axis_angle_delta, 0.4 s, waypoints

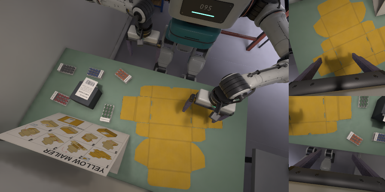R 338 -219 892, 1 0 -100, 0 -100 0, 128. L 556 115 877, 11 0 -99, -8 -100 0, 128. Base. Camera 760 -84 1501, -32 -10 -94, -30 95 0

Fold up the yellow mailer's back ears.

right position: 0.2 -0.1 -0.1; rotation: 0.50 0.87 0.05 0.2
left position: 0.2 -0.2 -0.2; rotation: 0.38 0.93 -0.01 0.2
base: 7.1 -0.5 -7.9
